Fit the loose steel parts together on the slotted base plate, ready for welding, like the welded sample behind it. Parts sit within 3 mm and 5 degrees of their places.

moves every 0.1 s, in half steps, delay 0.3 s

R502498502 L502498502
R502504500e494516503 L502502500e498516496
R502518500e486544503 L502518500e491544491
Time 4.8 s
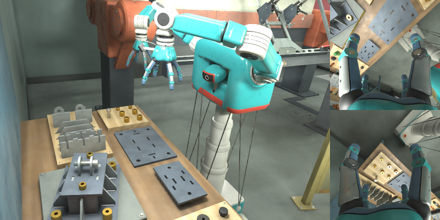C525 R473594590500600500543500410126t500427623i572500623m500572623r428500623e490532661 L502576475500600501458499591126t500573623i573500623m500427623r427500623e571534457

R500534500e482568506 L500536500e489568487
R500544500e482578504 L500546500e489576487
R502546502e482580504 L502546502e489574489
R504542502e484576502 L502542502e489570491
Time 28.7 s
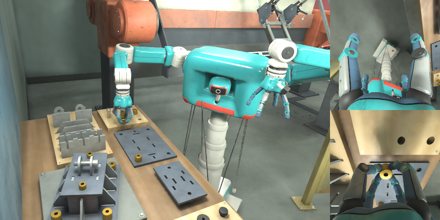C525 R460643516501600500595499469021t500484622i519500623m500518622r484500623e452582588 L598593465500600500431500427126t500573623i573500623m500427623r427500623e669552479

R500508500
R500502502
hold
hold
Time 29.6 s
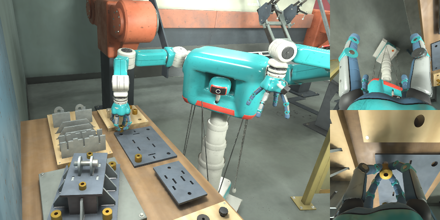C525 R459647508501600501595499469021t500484622i519500623m500518622r484500623e455585581 L598593465500600500431500427126t500573623i573500623m500427623r427500623e669552479

R502508502m501468478
R500508502m502468478
R500506502m502468478
R500506502m502468478
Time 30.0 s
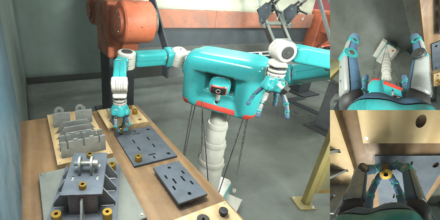C525 R459649508502600502595499469021t500484622i519500623m500518622r484500623e456586580 L598593465500600500431500427126t500573623i573500623m500427623r427500623e669552479

R500508502m502468478
R500506502m502468478
R500502502m502468478
Rm502468478
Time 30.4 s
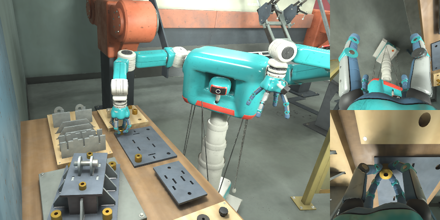C525 R459652509502600502595499469021t500484622i519500623m500518622r484500623e456587580 L598593465500600500431500427126t500573623i573500623m500427623r427500623e669552479

Rm502468477r531500478
Rm502468477
Rm502468477
R500496502m502468477
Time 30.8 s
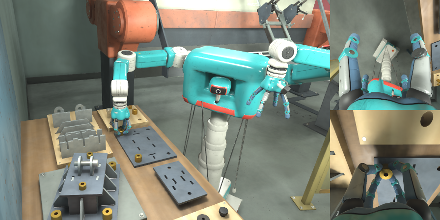C525 R459652509502600502595499469021t500484622i519500623m500518622r484500623e456588580 L598593465500600500431500427126t500573623i573500623m500427623r427500623e669552479

Ri466500476m502468477
Rm502468477
Rm502468477
Rt501521488i467500478m502469479r530500480
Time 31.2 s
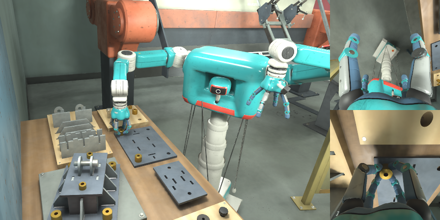C525 R459652509502600502595499469021t500484622i519500623m500518622r484500623e456588580 L598593465500600500431500427126t500573623i573500623m500427623r427500623e669552479

R500498500t500510495i483500492m501484492r516500492
Rt500499500i499500500m500499500r501500500
Rt500498500i501500500m500501500r499500500
Rt500498500i502500500m500502500r497500500
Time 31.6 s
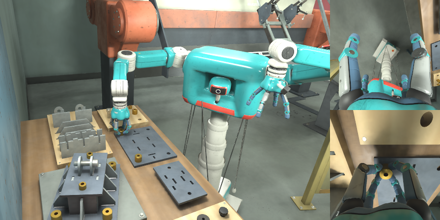C525 R459652509502600502595499469021t500484622i519500623m500518622r484500623e456588580 L598593465500600500431500427126t500573623i573500623m500427623r427500623e669552479

Rt500497499i503500499m500503499r497500499
Rt500493500i506500500m500507500r491500500
Ri506500499m500507500
Ri503500500m500504500
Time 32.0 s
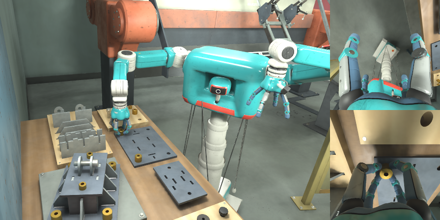C525 R459652508502600502595499469026t500481623i522500623m500521623r482500623e456588579 L598593465500600500431500427126t500573623i573500623m500427623r427500623e669552479

Rm500501500
Rt500499500
R502488502
R502472502
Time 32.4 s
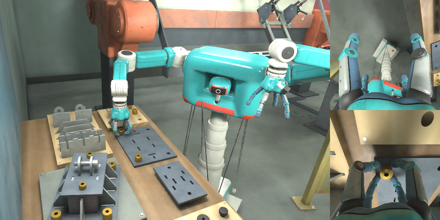C525 R459652508502600502595499469039t500475623i527500623m500527623r474500623e456588579 L598593465500600500431500427126t500573623i573500623m500427623r427500623e669552479

R503458512
R507450527
R511454551
R518464577498500500500
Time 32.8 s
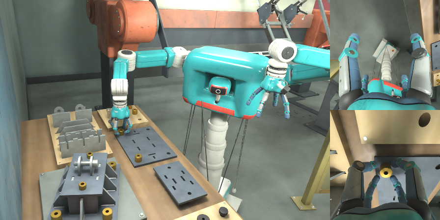C525 R459650508502600502595499469040t500474623i527500623m500527623r473500623e456587580 L598593465500600500431500427126t500573623i573500623m500427623r427500623e669552479

R521476592
R522484596
R521488594500500500500
R521490594
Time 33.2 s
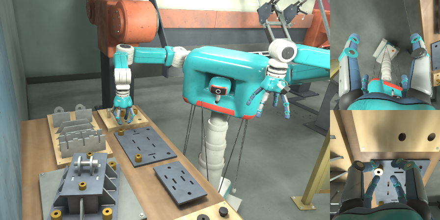C525 R461641519501600501595499469040t500474623i527500623m500527623r473500623e451581591 L598593465500600500431500427126t500573623i573500623m500427623r427500623e669552479

R522492596500500500500
R522494596
R518502583
R514510561
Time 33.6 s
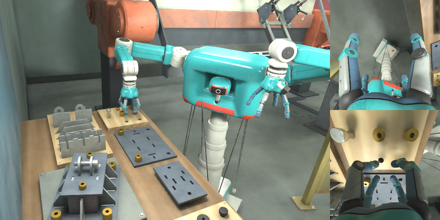C525 R466638540500600501595500469040t500474623i527500623m500527623r473500623e448577610 L598593465500600500431500427126t500573623i573500623m500427623r427500623e669552479

R508514535
R503514514500500500500
R500510504
hold
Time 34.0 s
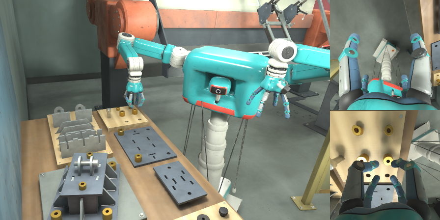C525 R469639557500600500595500469040t500474623i527500623m500527623r473500623e449573626 L598593465500600500431500427126t500573623i573500623m500427623r427500623e669552479

R500500500
hold
hold
hold
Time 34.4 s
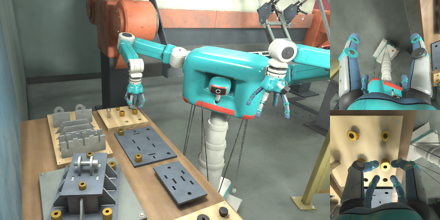C525 R469642559500600500595500469040t500474623i527500623m500527623r473500623e449574628 L598593465500600500431500427126t500573623i573500623m500427623r427500623e669552479

R502508502
R504520502
R502526502
R500524502
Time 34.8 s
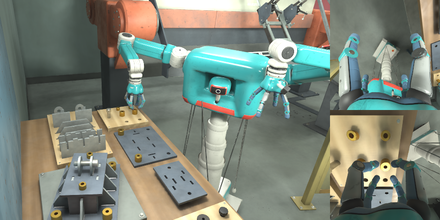C525 R469642559500600500595500469040t500474623i527500623m500527623r473500623e449574628 L598593465500600500431500427126t500573623i573500623m500427623r427500623e669552479

R500518500
R502512500
R500506502
R500500502
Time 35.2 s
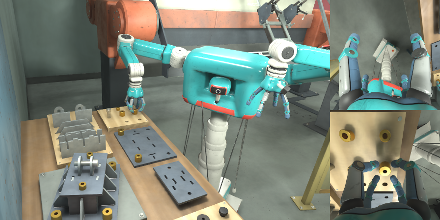C525 R470647559500600500595500469040t500474623i527500623m500527623r473500623e448576627 L598593465500600500431500427126t500573623i573500623m500427623r427500623e669552479

hold
hold
Rt500504500i496500500m500496500r505500500
hold
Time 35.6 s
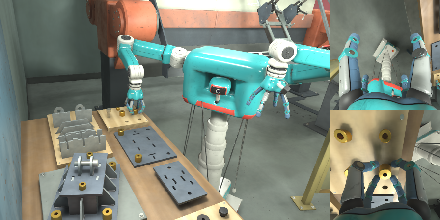C525 R470649559500600500595500469040t500474623i527500623m500527623r473500623e448577626 L598593465500600500431500427126t500573623i573500623m500427623r427500623e669552479

Rt500504500i496500500r505500500
Rt500504500i496500500m500496500r505500499
Rt500504501i496500501m500496501r505500500
Rt500504500i496500500r505500500
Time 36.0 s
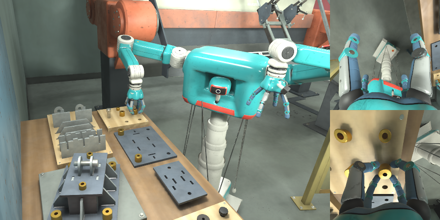C525 R470649559500600500595500469035t500476623i524500623m500524623r476500623e448577626 L598593465500600500431500427126t500573623i573500623m500427623r427500623e669552479

Rt500501500i495500500m500495500r505500500
Rt500499500i499500500m500494500r500500499
Rt500502499i497500499m500497499r503500499
Rt500512495i485500493m500486493r515500493
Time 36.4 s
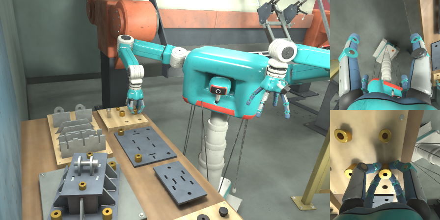C525 R470649559500600500595500469027t500480623i521500624m500520623r481500623e448577626 L598593465500600500431500427126t500573623i573500623m500427623r427500623e669552479

Rt500520490i473500484m500474484r528500484
Rt500525485i466500476m500467476r534500476
R500490502m500468477r532500477
R502478502m500469478
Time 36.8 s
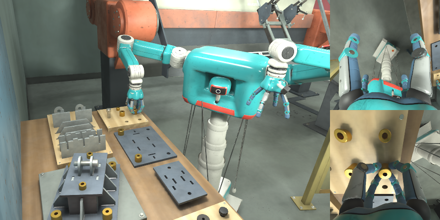C525 R470649559500600500595500469025t500480623i520500624m500519624r481500623e448577626 L598593465500600500431500427126t500573623i573500623m500427623r427500623e669552479

R509470487r531500478
R519468464m500470479e496494462
R532472441e494500436
R542482421e497512408
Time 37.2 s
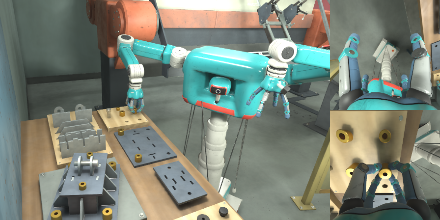C525 R470648559500600500595500469021t500482623i519500623m500517622r484500622e448576627 L598593465500600500431500427126t500573623i573500623m500427623r427500623e669552479

R547490411
R549494407
R551496407
R549496409
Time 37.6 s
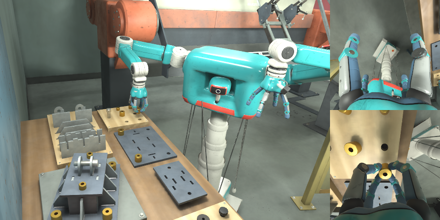C525 R476642547500600500595500469021t500482623i519500623m500517622r484500622e447577613 L598593465500600500431500427126t500573623i573500623m500427623r427500623e669552479

R549496409
R549496409
R549496409
R549496409i467499476m501470479r531499478
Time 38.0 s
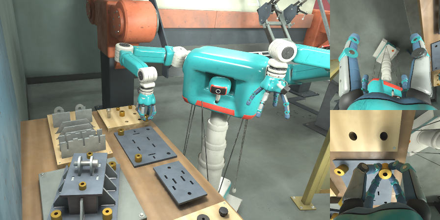C525 R487642526501600501595500469021t500482623i519500623m500517622r484500622e452581589 L598593465500600500431500427126t500573623i573500623m500427623r427500623e669552479

R549496409i467499476m501470479r531499478
R549496409i467499476m501470479r531499478
R549496409i467499477m501470479r531499478
R549498407i467498477m501470479r531498478
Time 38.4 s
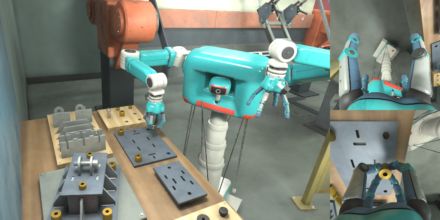C525 R499642506501600501595499469021t500482623i519500623m500517622r484500622e463584569 L598593465500600500431500427126t500573623i573500623m500427623r427500623e669552479

R544504419t500524485i467498477m501470479r531498478
R532512441i467498476m501470479r531498478
R519514464i467498477m501470480r531498479
R507512485i467498477m501470480r531498479
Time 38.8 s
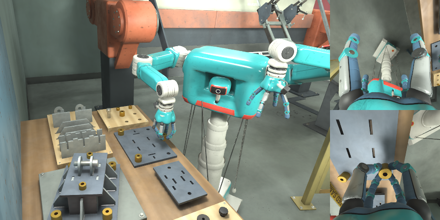C525 R510643485501600501595499468021t500482623i519500623m500517622r484500622e481585551 L598593465500600500431500427126t500573623i573500623m500427623r427500623e669552479

R502508498i467498476m501470479r531498478
R500504502498500500500i467498476m501470479r531498478
Ri467498477m501470480r531498479
Ri467498477m501470480r531498479
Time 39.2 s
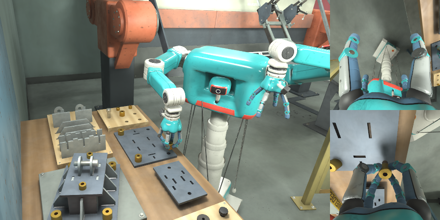C525 R515646476501600501595499469021t500482623i519500623m500517622r484500622e492587545 L598593465500600500431500427126t500573623i573500623m500427623r427500623e669552479

Ri467498477m501470480r531498479
Ri467498476m501470479r531498478
Ri467498476m501470479r531498478
R500498502i467498477m501470480r531498479
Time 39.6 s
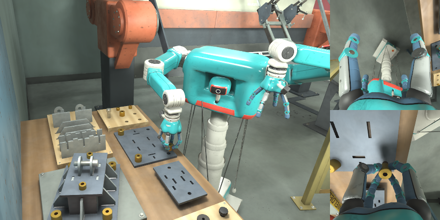C525 R515647476501600501595499469021t500482623i519500623m500517622r484500622e492588545 L598593465500600500431500427126t500573623i573500623m500427623r427500623e669552479

R500502502502500502500i467498477m501470480r531497479
R500506502502500504500i467497477m501470480r531497479
R502508500i467497476m502470479r531497478
R502508500i467497476m502470479r531497478
